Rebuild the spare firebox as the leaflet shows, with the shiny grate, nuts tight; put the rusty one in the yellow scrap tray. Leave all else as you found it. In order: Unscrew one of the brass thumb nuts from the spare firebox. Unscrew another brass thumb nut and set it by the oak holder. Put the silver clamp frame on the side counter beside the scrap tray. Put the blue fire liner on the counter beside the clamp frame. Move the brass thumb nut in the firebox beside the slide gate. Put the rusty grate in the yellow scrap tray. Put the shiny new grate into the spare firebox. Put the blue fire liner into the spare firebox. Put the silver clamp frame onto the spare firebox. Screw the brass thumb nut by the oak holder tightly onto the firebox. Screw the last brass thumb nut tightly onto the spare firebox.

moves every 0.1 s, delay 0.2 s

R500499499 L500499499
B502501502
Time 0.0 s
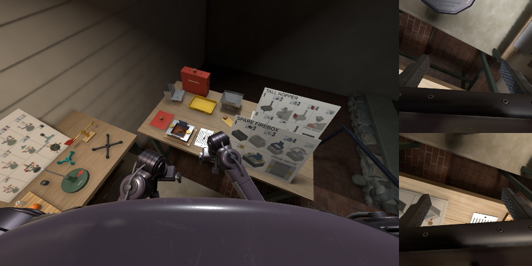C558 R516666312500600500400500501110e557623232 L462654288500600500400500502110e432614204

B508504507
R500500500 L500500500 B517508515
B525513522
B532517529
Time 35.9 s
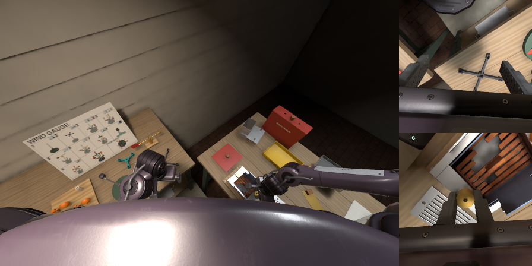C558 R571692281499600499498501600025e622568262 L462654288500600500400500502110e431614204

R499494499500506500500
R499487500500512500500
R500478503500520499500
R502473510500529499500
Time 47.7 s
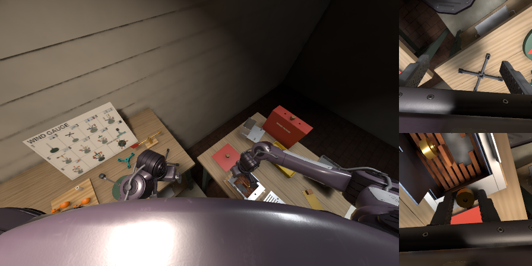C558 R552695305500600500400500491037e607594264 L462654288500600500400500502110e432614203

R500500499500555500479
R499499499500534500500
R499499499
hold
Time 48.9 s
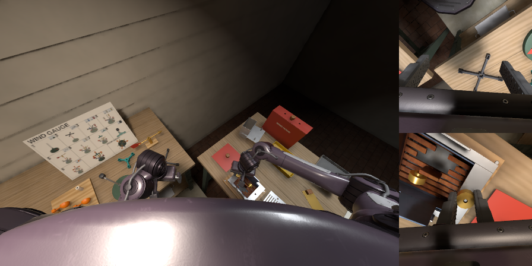C558 R552695305500600500400500507025e607595263 L462654288500600500400500502110e432614204

R499499500500441500500
R499499500500441500500
R499499500500441501500e501489512
R498499499500441501500
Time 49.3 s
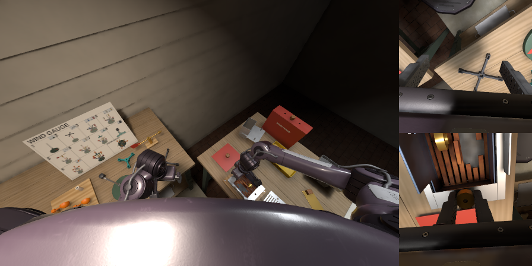C558 R552695305500600500432500427025e608591268 L462654288500600500400500502110e432614204

R498499499500441501500
R498499499500441501500
R498499499500441501500e499489513
R498499499500441501500
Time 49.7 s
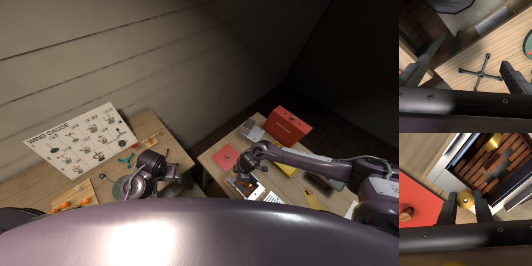C558 R552695305500600500515500401025e608587272 L462654288500600500400500502110e431614204

R498499498500441500500
R498499498500441500500
R498499498500440500500
R499499498500440500500
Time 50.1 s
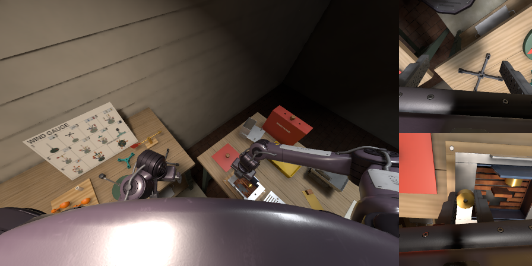C558 R552695305500600500587500450025e607582277 L462654287500600500400500502110e431614203

R499499498500441500500e495489514
R499499498499441500500
R499499498499441500500
R500499498500441500500
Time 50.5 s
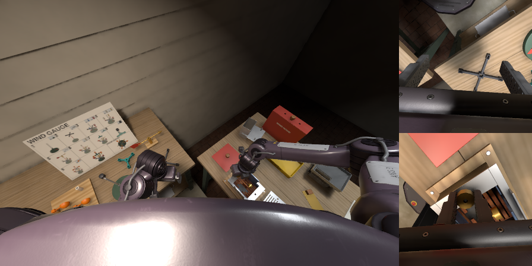C558 R552695305500600500593500537025e606577283 L462654287500600500400500502110e431614203

R500499498500441500500
R500499498500441500500e491487515
R500499498500445500512
R500499498499466500500
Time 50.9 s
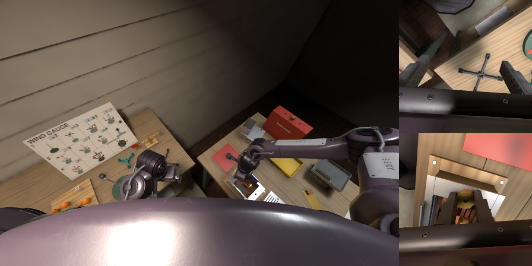C558 R552695305500600500529500596025e603573288 L462654287500600500400500502110e432614203

hold
R500499499500498500500
hold
hold
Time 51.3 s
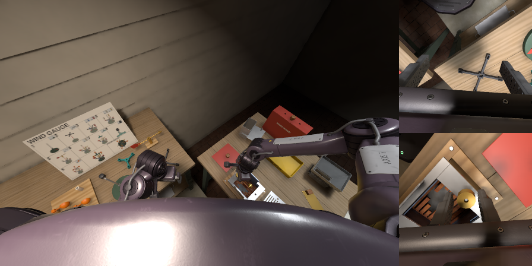C558 R552695305500600500498500600037e602571290 L462654287500600500400500502110e432614203

hold
R499500499500525500500
R499500499500550500500
R500499499500559500500
R500499499500559500500
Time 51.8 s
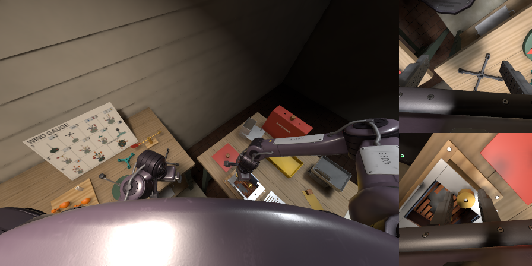C558 R552695305500600499524501597037e603573288 L462654287500600500400500502110e432614203

R500500499500559499500
R500500500500559499500e503510491
R500499500500559500500
R499499500500559500500
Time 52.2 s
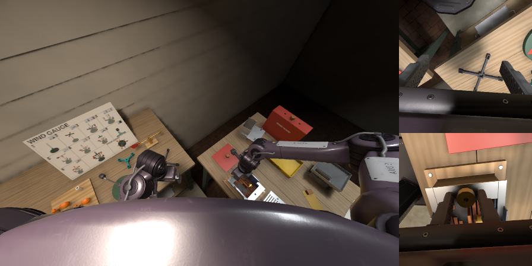C558 R552695305500600499591501542037e606578282 L462654287500600500400500502110e431614203

R499499499500559499500
R500500499500559499500
R499500499500559500500
R499499499500559500500e501508491
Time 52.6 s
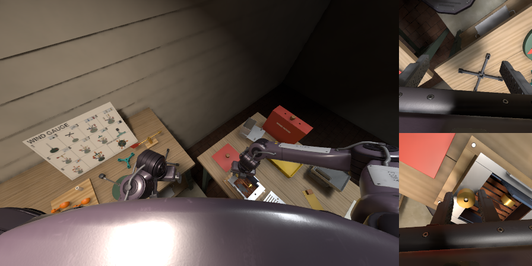C558 R552694305500600499589500455037e608583277 L462654287500600500400500502110e432614203

R499499499500559499500
R499499499500559499500
R499500499500559500500
R500500499500559500500
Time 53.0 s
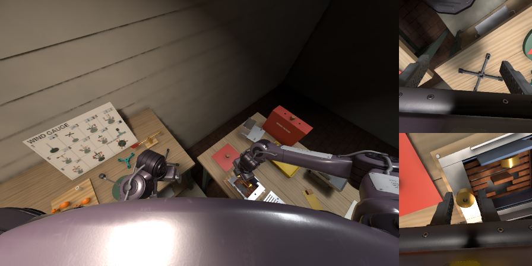C558 R552694305500600500520500402037e608587272 L462654288500600500400500502110e432614203

R500499499500559500500e499508492
R499499499500559499500
R499499500500559499500
R499500499500559500500
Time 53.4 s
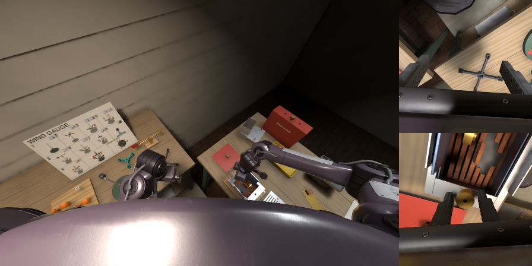C558 R552694305500600500436500423037e608591268 L462654288500600500400500502110e432614204

R499500499500559500500
R500499499500558500500e497508491
R500499499500559500500
R499499499500555499479
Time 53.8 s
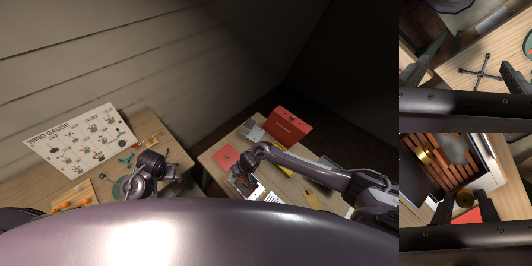C558 R552694305500600500400500503037e607595263 L462654288500600500400500502110e432614203

R499500499500534499500
hold
hold
R499499499500500500500
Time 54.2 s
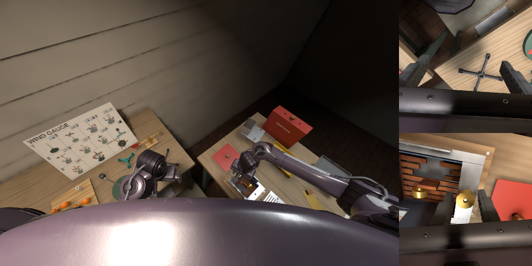C558 R552695305501600500421501562037e605598260 L462654288500600500400500502110e432614204

hold
R499499499500496500500
R499499499500475500500
R499499499500453500500
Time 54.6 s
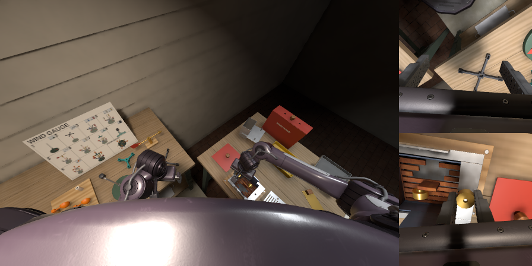C558 R552695305501600500421501561026e605598260 L462654288500600500400500502110e432614203

R499499499500443501500e505488513
R499499499500441501500
R499499499500441500500
R499499499500441500500
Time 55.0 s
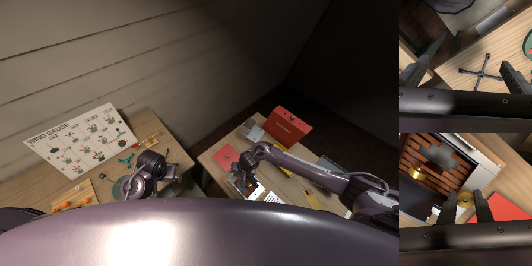C558 R552695305500600500400500496026e607594264 L462654288500600500400500502110e432614204

R499499499500441500500
R499499499500441500500e501489513
R499499499500441500500
R499499499500441500500
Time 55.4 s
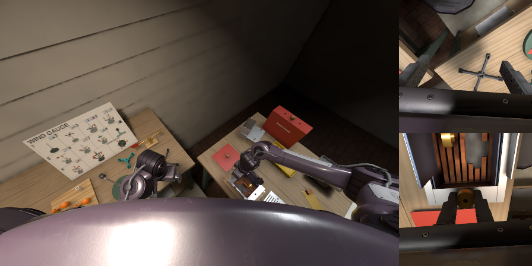C558 R552695305500600500441500420025e608589269 L462654288500600500400500502110e432614204

R499499499500441501500
R499499499500441501500
R499499499500441500500e499489513
R499499499500441500500
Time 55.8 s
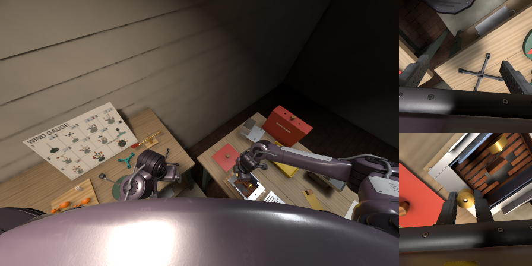C558 R552695305500600500526500403025e608586273 L462654288500600500400500502110e432614203

R499499499500441501500
R499499498500441501500
R499499498500440500500
R499499498500441500500e496488514
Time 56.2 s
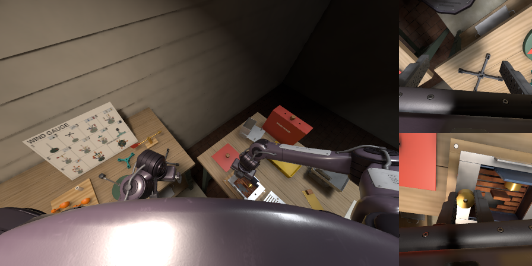C558 R552694305500600500592500460025e607581278 L462654288500600500400500502110e432614203

R499499498500441501500
R499499498500441501500
R499499498500441500500
R499499498500441500500
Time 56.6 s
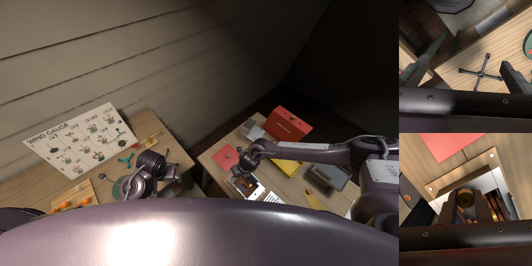C558 R552694305500600500588500548025e605576284 L462654287500600500400500502110e432614203

R499499499499441500500e491487515
R499499499499445500512
R500499499500466500500
R500499499500488500500
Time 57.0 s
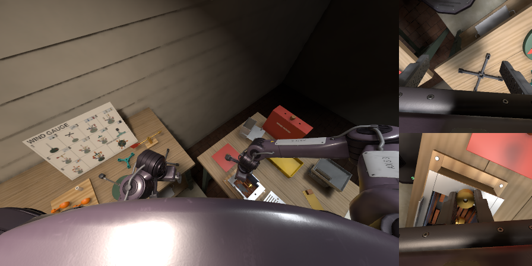C558 R552694305501600500518500598025e602571289 L462654287500600500400500502110e431614203

hold
R500499499499505500500
R499499499500526500500
R499499499500547500500
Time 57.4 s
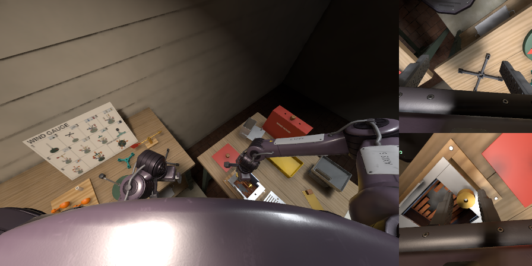C558 R552694305500600500499500600037e602571290 L462654287500600500400500502110e432614203

R500499499500557500500
R500500500500559500500
R500500499500559499500e504510490
R499499499500559499500
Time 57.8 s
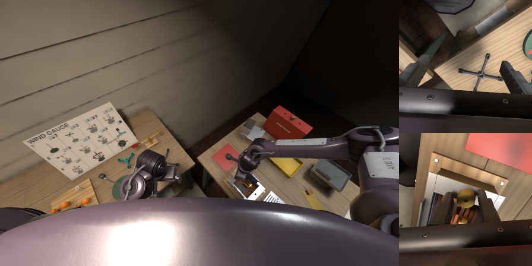C558 R552694305500600499564501577037e605576284 L462654287500600500400500502110e432614203

R499499500500559500500
R500500499500559500500
R499500499500559500500
R500499499500559499500e502509491
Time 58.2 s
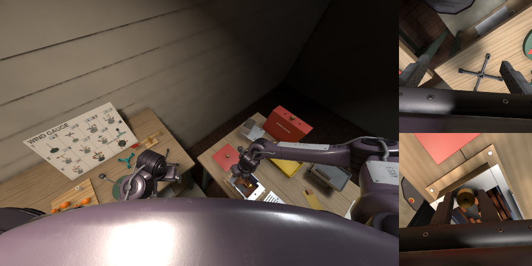C558 R552694305499600499600501498037e607580279 L462654287500600500400500502110e432614203

R499499499500559499500
R499499500500559500500
R499500499500559500500
R500500499500559499500
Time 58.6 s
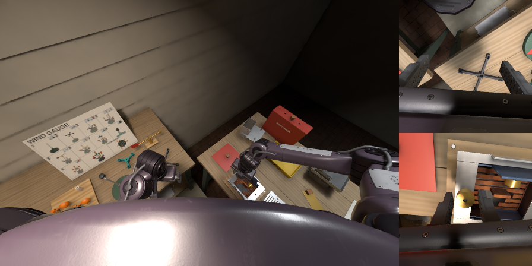C558 R552694305499600500561500420037e608584274 L462654288500600500400500502110e432614203

R499499499500558499500e499508492
R499499499500559500500
R499500499500559500500
R500500499500559499500
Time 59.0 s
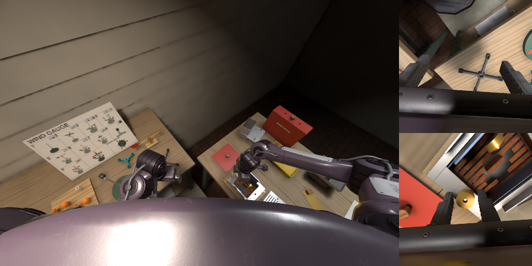C558 R552694305500600500476500403037e608589270 L462654288500600500400500502110e432614203

R499499499500559500500e498509492
R499499499500559500500
R499499500500559500500
R499500499500559499500
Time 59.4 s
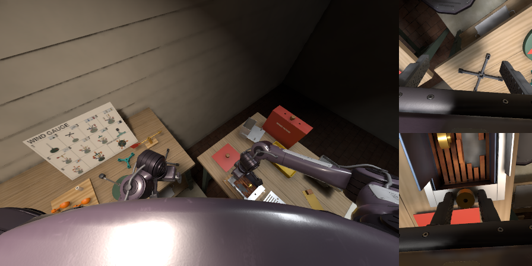C558 R552694305500600500409500459037e608593265 L462654288500600500400500502110e432614203

R500500499500559499500e496509491
R500499499500555500479
R499499499500534500500
hold
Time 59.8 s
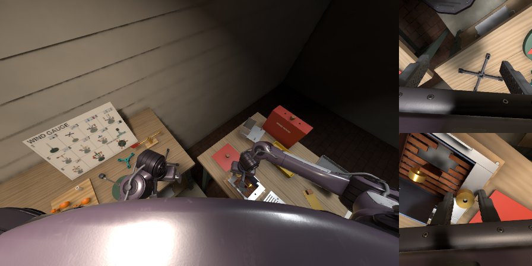C558 R552694305501600500411501545037e606597260 L462654288500600500400500502110e432614204

hold
hold
hold
hold
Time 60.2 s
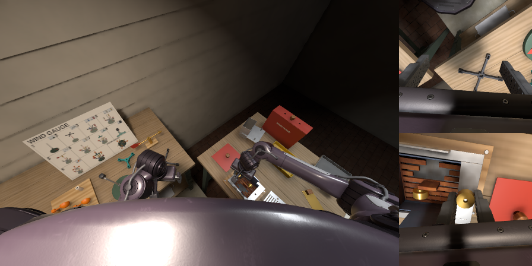C558 R552694305500600500421501562026e606598260 L462654288500600500400500502110e432614204

hold
R500499499501475500500
R500499499501450500500
R500499499500442500500
R499499499500442500500e502489514
R499499500500441500500
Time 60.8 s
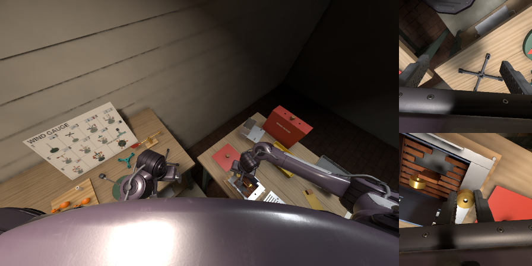C558 R552694305500600501402500518026e607595263 L462654288500600500400500502110e432614204

R499499500500441500500
R499499499500441500500
R499499499500441500500
R499499499500441500500e500490513
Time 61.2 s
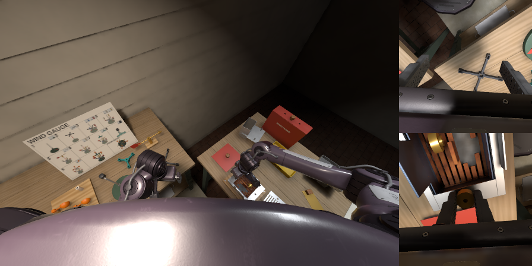C558 R552694305500600500424500435025e608591268 L462654288500600500400500502110e432614204

R499499499500441500500
R499499499500441500500
R499499499500441500500
R499499499500441500500
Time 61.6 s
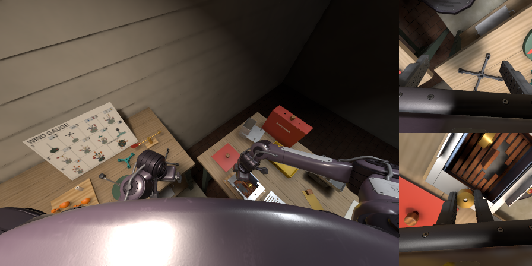C558 R552694305500600500504500400025e608586272 L462654288500600500400500502110e431614203

R499499499500441500500e498489513
R499499499500441500500
R499499499500441500500
R499499498500441501500
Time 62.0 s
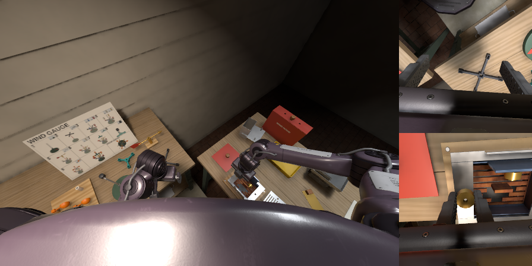C558 R552694305500600500581500441025e607582278 L462654288500600500400500502110e431614203

R499499498500441501500
R499499498500441500500e495488514
R499499498500441500500
R499499498499441500500
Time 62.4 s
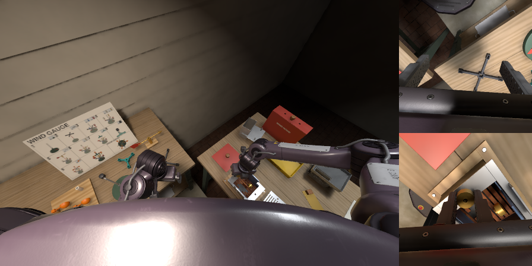C558 R552694305500600500596500526025e606578282 L462654287500600500400500502110e431614203

R499499499499441500500
R499499499500441500500
R499499499500445500512
R500499499499466500500
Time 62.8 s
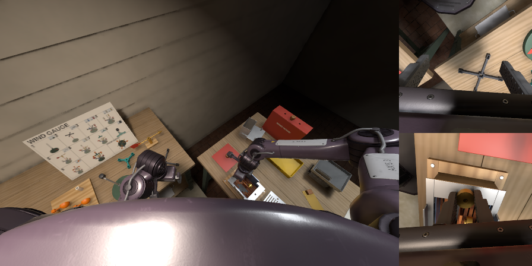C558 R552694305500600500539500592025e603573288 L462654287500600500400500502110e431614203

R500499499499488500500
hold
hold
hold
